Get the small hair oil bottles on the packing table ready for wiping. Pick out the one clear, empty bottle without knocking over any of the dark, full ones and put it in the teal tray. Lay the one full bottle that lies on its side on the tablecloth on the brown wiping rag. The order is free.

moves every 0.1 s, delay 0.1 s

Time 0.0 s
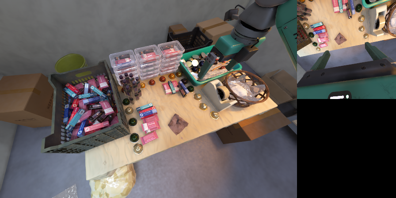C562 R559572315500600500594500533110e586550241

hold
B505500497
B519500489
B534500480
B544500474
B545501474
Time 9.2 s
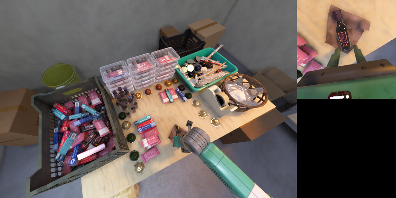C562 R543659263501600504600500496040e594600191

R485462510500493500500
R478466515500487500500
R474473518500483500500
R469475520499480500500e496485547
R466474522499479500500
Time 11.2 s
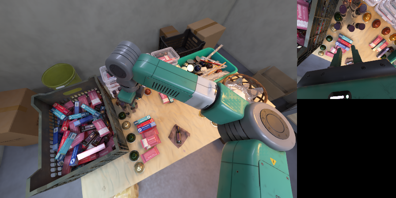C562 R481605303499600500533500595029e560563263

R450495532501484500500e446489522
R454500530501483500500
R460503527501483500500
R471510520501486500500
R482515513501490500500
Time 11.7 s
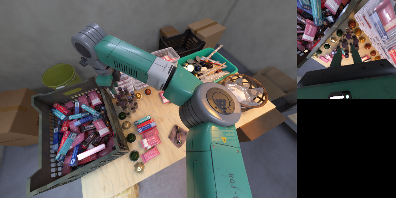C562 R458604318499600500504500600029e534558273

R492513506
R498507502
R500503501
hold
R500501500
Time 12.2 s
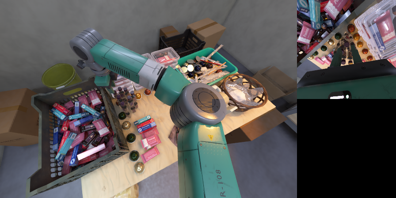C562 R455608320499600501498499600029e528560274

hold
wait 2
R499507501
R499514501499500499500
R499517501
R499515501
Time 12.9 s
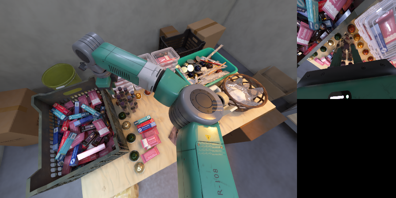C562 R455613321500600500498500600029e527562274

R499514500
R499513500e500502500
R500512500e500503500
R501510500e500505500
R500506499e500503500
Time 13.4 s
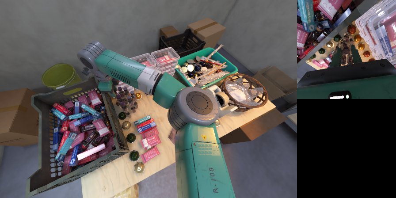C562 R454619321500600500498500600029e527564274

R500502500
hold
R500500500500500500495
hold
hold
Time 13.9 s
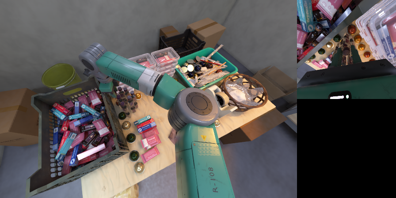C562 R454620321500600500498500600024e527565274

R500500500500500500495
hold
R500500500500500500495
hold
R500500500500500500495
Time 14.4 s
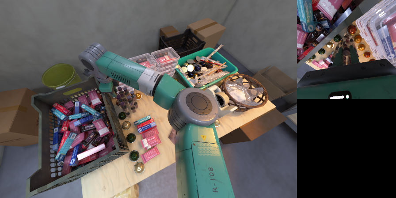C562 R454620321500600500498500600020e527565274

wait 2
R500490500
R500479500
R500469501
R500466500
R500465500
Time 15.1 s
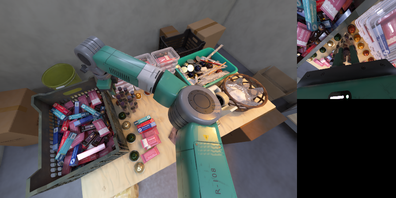C562 R454612321500600500498500600020e527562274

R499464500e497480501
R499464500
R500465501
R505467501500500499500
R512470504500499498500e502474498
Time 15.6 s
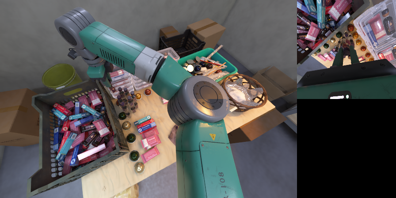C562 R454595321500600500498500600020e525553275

R528481509502497492500e510468495
R544492515503495487500e514466493
R554501517504495484500e517475493
R558505519504495483500e517485494
R559509519504495484500e519493495
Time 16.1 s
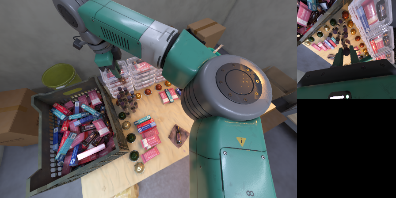C562 R470586326515599504492497600020e530539272

R558511519504495485500e520497495
R556514519504495485500e519500495
R553516518504495484500e515501496
R552519518504495484500e514504497
R553521518504495484500e515505496
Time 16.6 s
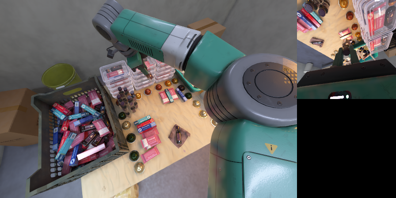C562 R499592336540591513482494598020e539537270

R554523518504495485500e516507496
R554524518504495485500e515507496
R552524518504495486500e513508497
R552523518504495486500
R552523519504495486500
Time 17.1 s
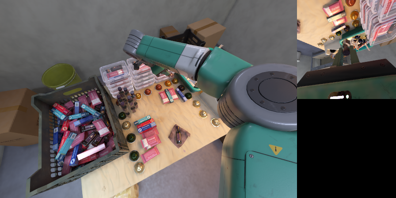C562 R529605346562575523472494596020e548542268

R552523518504495486500
R552524518505495486500
R551523518505494486500
R551523519504495486500
R550522518504495486500
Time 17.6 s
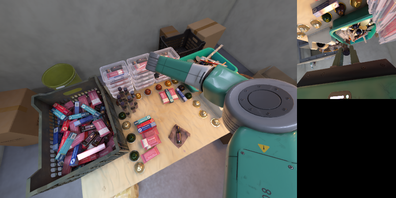C562 R553615354575558532463495593020e552549268

R544521517504494484500
R540521515505494484500e502531498
R535527514504495489500e502539497
R534534512502497494500
R524533508
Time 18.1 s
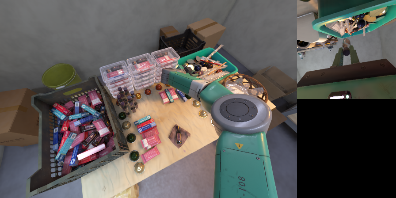C562 R575626362584536542455500590020e553563267

R513527505
R504516502
R501507500
hold
hold
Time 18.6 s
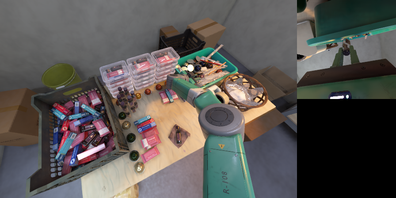C562 R583637365584534543454500589020e550573267

hold
R499505501
R499511501
R499514500
R500514499
R500512500500500501500
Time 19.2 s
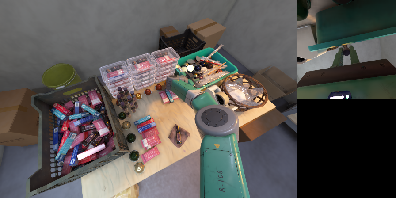C562 R582641365584534543454500589020e548576267

R500511500
R499507500
hold
R500501500
hold
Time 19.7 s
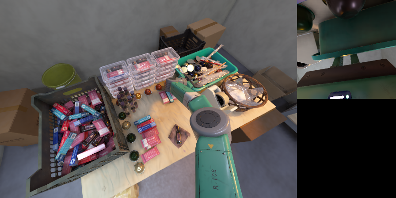C562 R582645365583534543454500589020e546580267

hold
hold
R500500500500500500518
hold
hold
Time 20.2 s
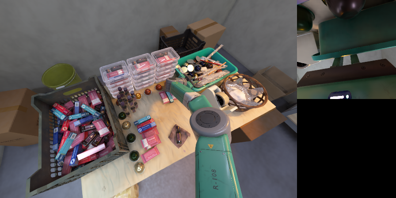C562 R582645365584534543454500589020e546580267

hold
R499496499
R496487498
R494477497500500500532
R491468496
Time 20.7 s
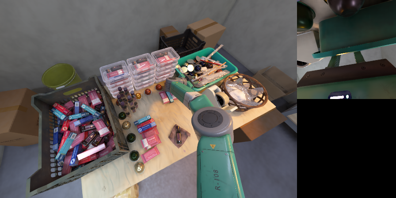C562 R582643364583534543454500589038e548578267

R489463494
R489461494
R490464495500501500500
R492471496
R495482497
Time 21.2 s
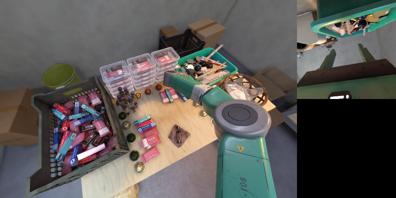C562 R576625362583534543454500589070e556564265

R498492499
hold
hold
hold
hold
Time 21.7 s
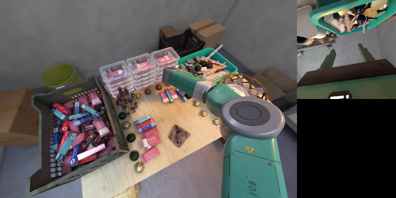C562 R575621361584534543455500589070e557561265

hold
hold
hold
hold
hold
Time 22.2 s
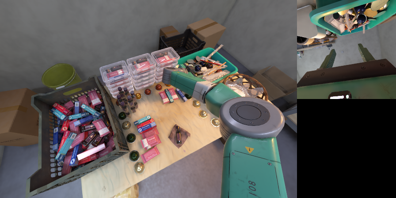C562 R575621361584534543455500589070e557561265

hold
hold
hold
hold
hold
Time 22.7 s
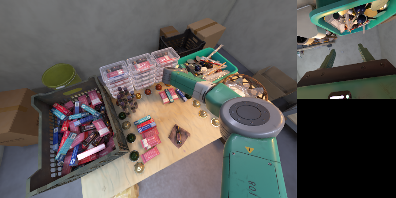C562 R575621361584534543455500589070e557561265

done
